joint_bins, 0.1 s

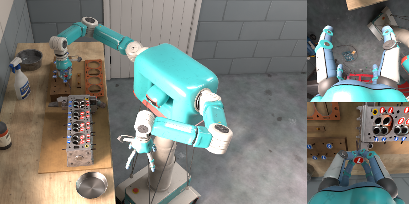R joints 61 90 -46 104 107 -100 20, 395 -429 250, -7 9 -99, 98 20 -5, 1, tips 0 -5 121, 6 0 122, 0 9 122, -7 0 122. L joints 98 68 -74 97 -71 98 -39, 460 277 311, 0 0 -100, 0 -100 0, 126, tips 0 73 123, 73 0 123, 0 -73 123, -73 0 123. Torso joints 494. Base. Camera 1070 910 1441, -52 -52 -68, -75 66 8

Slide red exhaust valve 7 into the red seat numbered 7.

135 114 127 124 130 123 139 0 128 126 130 131 128 131 128 131 130 125 128 130 128 128 128 128 128 128 128 255 128 128 128 128 128 128 128 128 128 128 128 128 128 128 128 128
